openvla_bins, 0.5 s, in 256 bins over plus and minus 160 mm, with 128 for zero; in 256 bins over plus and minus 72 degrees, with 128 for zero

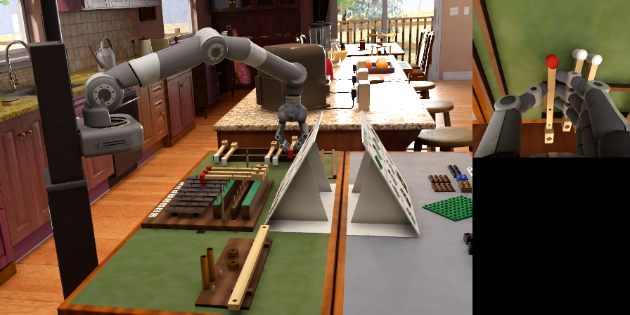R 220 -46 2142, 0 96 29, -98 -6 19, 10, tips 0 -18 176, 30 15 178, 0 16 178, -30 16 178. Base. Camera 627, -6 -96 -27

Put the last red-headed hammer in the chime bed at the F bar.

128 125 128 128 128 128 0 128 128 128 128 128 128 128 128 128 128 128 128 128 128 128
